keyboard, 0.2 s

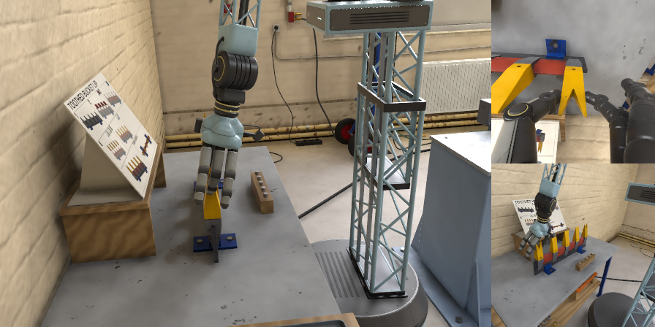R -105 440 981, -26 96 -4, 11 -1 -99, 35, tips 0 -30 175, 30 94 176, 0 28 178, -30 98 175. Camera 660, -2 37 93, 100 4 0

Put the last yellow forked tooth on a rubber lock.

> f1 x15 thumb 0 -6 4 middle 0 9 6
